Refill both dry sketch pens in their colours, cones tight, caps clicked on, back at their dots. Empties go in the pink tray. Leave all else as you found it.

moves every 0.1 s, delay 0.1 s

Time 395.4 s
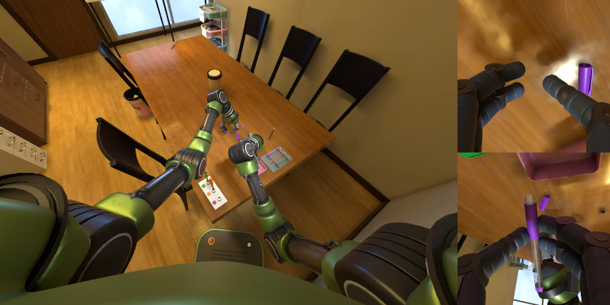C557 R526655370491574567406516470005t500488645i512511646m488510646e547655258 L500675404492599509598509481017t500518645i512483647m488484647e464625319

R567496509500509533500 L524497519523537512500i500501500m500501500
R570495510500510535500 L528495518523539512500m500501500
R571495510500510535500 L530493516522541512500m500501500
R571495510499510536500 L534491513521542512500m500499500
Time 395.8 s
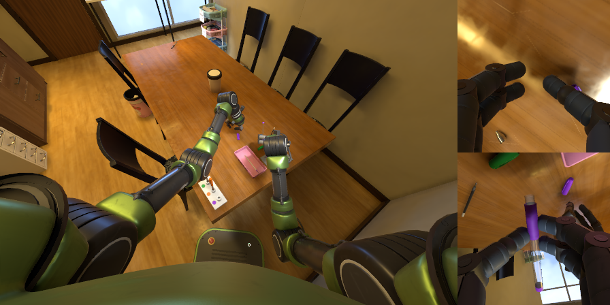C557 R548654377471567569404479480005t500488645i512511646m488510646e554656260 L509674415490592538579531448017t500518645i512484647m488484647e470624322

R570496510499510536500 L536491511520542513500m500499500
R570496509499509535500 L539491506519543513500
R568496509500509534500 L541490503518543513500
R562496508500509531500 L543490498516544513500
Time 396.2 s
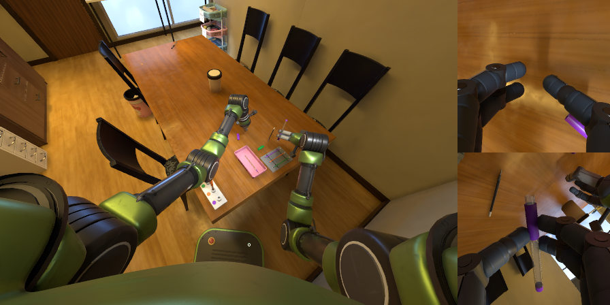C557 R571652381454552572419442490005t500488645i512511646m488510646e561655265 L522671419502580561541555427017t500518645i512484647m488484647e476624320

R554496507500508528500 L543491495515544514500m500501500
R539497505500506521500 L544492490513544515500t500499500
R526497503500504514500 L543493486512544515500
R513498501500502507500 L542494482511544515500
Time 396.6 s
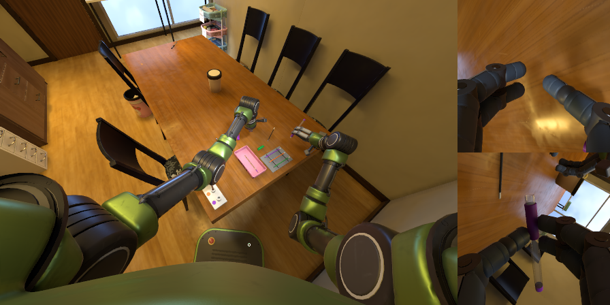C557 R588651383447536576441420496005t500488645i512511646m488510646e569653270 L537668417523570567493570429016t500517645i512484647m488484647e481623318

L541496478510544516500
L539498474509544517500
L537500471508544518500
L534502468507544519500
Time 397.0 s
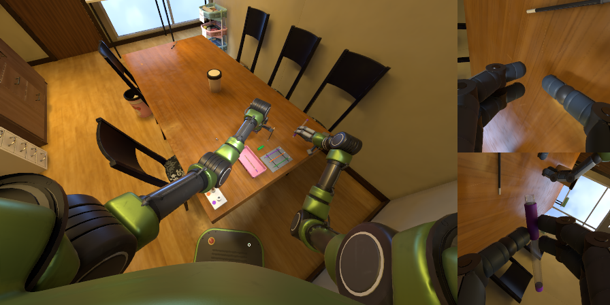C557 R591651383446534577444417497005t500488645i512511646m488510646e571652271 L551667410542569559449571453016t500517645i512484647m488484647e487622315

L530502467506544519500i500501500m500501500
L526503465505543520500m500501500
L522503464504543521500m500501500
L518504463503542522500m500499500
